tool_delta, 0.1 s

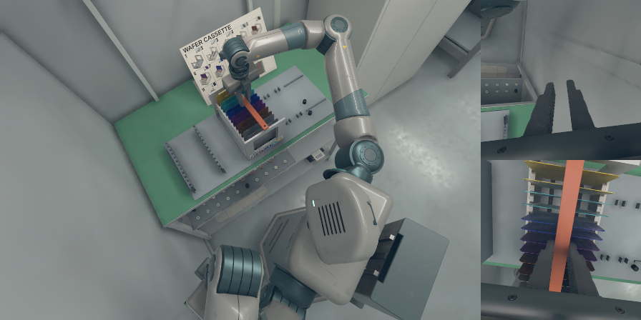R -83 863 603, 0 100 0, 84 0 54, 21. L -160 644 -62, -40 90 -18, -55 -39 -74, 20. Base. Camera 1948, -11 92 37, 99 12 0

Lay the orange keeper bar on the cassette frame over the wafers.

R500501507501500500479 L500500500500500500500 B500500500
